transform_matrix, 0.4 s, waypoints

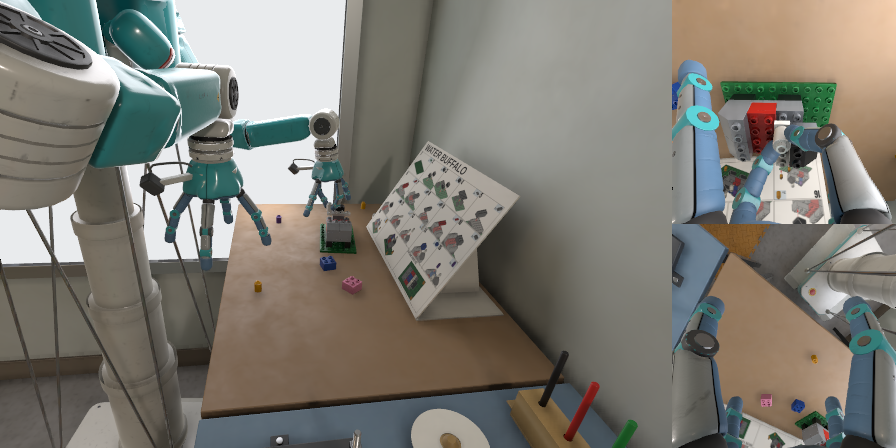R 272 -201 204, 0 1 -100, 0 100 1, 126, tips 0 -73 123, 72 0 123, 0 72 123, -72 0 123. L 465 210 97, 11 -3 -99, -69 71 -10, 8, tips 0 10 122, 85 0 118, 0 -12 123, -76 0 121. Base. Camera 410 -724 478, 7 90 -42, 100 -5 6
right matrix: -1.000 0.001 0.001 0.272 0.001 1.000 0.009 -0.201 -0.001 0.009 -1.000 0.204; gripper: 0.126; thumb: 0.000 -0.073 0.123; index: 0.072 0.000 0.123; middle: 0.000 0.072 0.123; ring: -0.072 0.000 0.123
left matrix: -0.713 -0.693 0.112 0.465 -0.699 0.715 -0.027 0.210 -0.062 -0.098 -0.993 0.097; gripper: 0.008; thumb: 0.000 0.010 0.122; index: 0.085 0.000 0.118; middle: 0.000 -0.012 0.123; ring: -0.076 0.000 0.121
base: 0.000 0.000 0.000

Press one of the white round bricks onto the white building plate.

right matrix: -1.000 0.000 -0.001 0.273 0.000 1.000 -0.001 -0.201 0.001 -0.001 -1.000 0.203
left matrix: -0.716 -0.698 0.034 0.465 -0.699 0.715 -0.030 0.210 -0.003 -0.045 -0.999 0.096; gripper: 0.000; thumb: 0.000 -0.018 0.100; index: 0.086 0.000 0.117; middle: 0.000 0.028 0.083
base: -0.001 0.000 0.000
